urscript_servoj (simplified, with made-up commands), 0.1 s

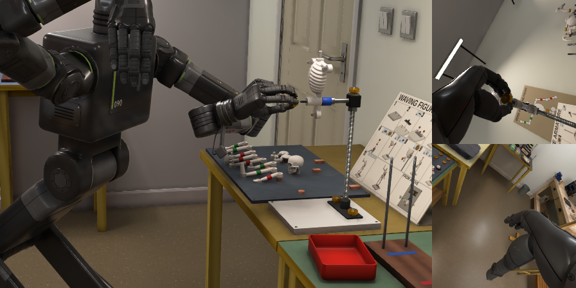R joints 157 67 -114 101 -102 115 -103, 407 -458 428, 0 0 -100, 50 -86 0, 96, tips 15 -12 123, 21 106 124, 4 106 125, -13 107 122, -28 104 102. L joints 63 25 -83 124 -56 -97 24, 500 89 293, 80 60 0, -42 57 -70, 17, tips 15 -31 124, 24 -62 125, 6 -63 125, -10 -43 56, -22 -42 51. Torso joints 228. Base. Camera 1025 -1500 617, -40 88 -25, 91 42 3
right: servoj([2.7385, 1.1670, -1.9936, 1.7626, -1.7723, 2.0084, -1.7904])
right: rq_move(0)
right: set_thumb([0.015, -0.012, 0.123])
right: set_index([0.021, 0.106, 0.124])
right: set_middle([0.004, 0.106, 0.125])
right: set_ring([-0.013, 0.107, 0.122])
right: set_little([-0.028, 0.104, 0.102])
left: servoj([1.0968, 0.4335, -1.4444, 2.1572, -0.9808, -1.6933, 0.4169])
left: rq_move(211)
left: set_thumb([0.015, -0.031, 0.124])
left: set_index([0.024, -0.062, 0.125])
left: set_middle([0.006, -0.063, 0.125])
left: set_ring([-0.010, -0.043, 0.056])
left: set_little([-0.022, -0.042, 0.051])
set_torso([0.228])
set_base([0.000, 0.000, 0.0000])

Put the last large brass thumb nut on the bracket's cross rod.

left: servoj([1.0957, 0.4367, -1.4449, 2.1625, -0.9818, -1.6950, 0.4156])
left: rq_move(250)
left: set_thumb([0.015, -0.047, 0.119])
left: set_index([0.022, -0.053, 0.122])
left: set_middle([0.006, -0.055, 0.122])
left: set_little([-0.021, -0.041, 0.051])
set_base([0.000, 0.000, 0.0001])
